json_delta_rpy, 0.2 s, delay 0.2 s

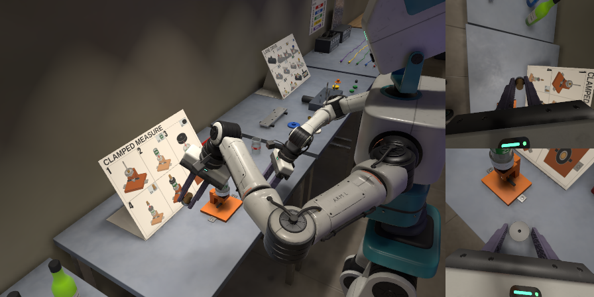R 453 1 18, 42 26 -87, 51 -86 0, 66. L 538 356 213, 46 10 -88, 88 11 47, 24. Base. Camera 64 990 871, 41 -74 -53, -88 -47 -3

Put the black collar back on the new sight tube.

{"right": {"position": {"x": -0.1, "y": 0.0, "z": 0.7}, "grip": 0.36}, "left": {"grip": 0.00}}
